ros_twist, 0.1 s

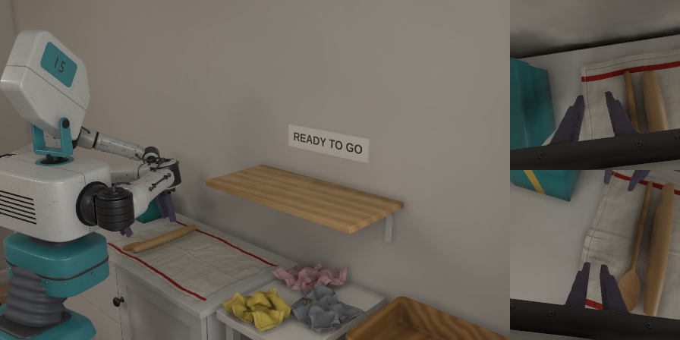R 437 139 76, 38 -4 -93, -9 -100 0, 20. L 622 96 81, 23 -6 -97, -23 -97 0, 40. Base. Camera -827 -1206 839, 81 51 -29, 53 -85 -1

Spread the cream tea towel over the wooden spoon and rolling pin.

right_twist: {linear: {x: -0.001, y: 0.005, z: -0.004}, angular: {x: 0.00, y: 0.00, z: 0.00}}
right_gripper: {position: 0.020}
left_twist: {linear: {x: 0.000, y: -0.003, z: -0.016}, angular: {x: 0.00, y: 0.00, z: 0.00}}
left_gripper: {position: 0.040}
cmd_vel: {linear: {x: 0.000, y: 0.000}, angular: {z: 0.00}}
